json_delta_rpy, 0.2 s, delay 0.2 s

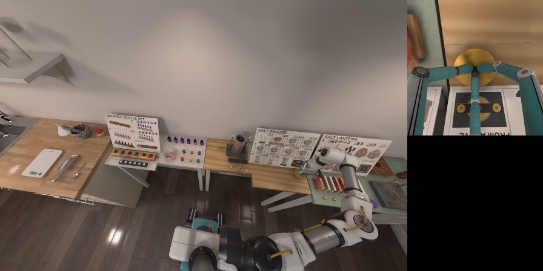R 522 -644 899, 0 0 -100, 50 87 0, 10, tips 0 -11 199, 9 5 199, -11 6 199. Base. Camera 75 -2 1876, 56 10 -82, 16 -99 -1

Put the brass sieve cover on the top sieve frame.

{"arm": {"position": {"x": 4.7, "y": 40.6, "z": 22.6}, "grip": 0.00, "thumb": {"thumb_x": 0.0, "thumb_y": 2.8, "thumb_z": -0.9}, "index": {"index_x": -3.0, "index_y": -1.2, "index_z": -0.9}, "middle": {"middle_x": 3.1, "middle_y": -2.2, "middle_z": -1.0}}}
